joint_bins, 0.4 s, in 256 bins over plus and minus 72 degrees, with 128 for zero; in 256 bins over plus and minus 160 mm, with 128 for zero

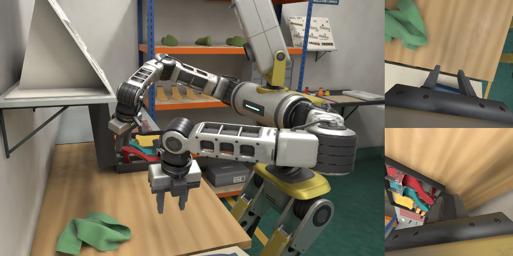R joints 112 21 -114 82 -83 97 -72, 504 -176 155, 4 -42 -91, 80 56 -22, 26. L joints 100 50 -99 94 -70 79 -55, 471 198 123, -3 -29 -96, -99 10 0, 43. Torso joints 341. Base. Camera 710 824 531, -40 -87 -30, -91 41 2

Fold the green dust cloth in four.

119 110 127 112 111 103 101 67 128 128 128 128 128 128 128 99 128 128 128 128
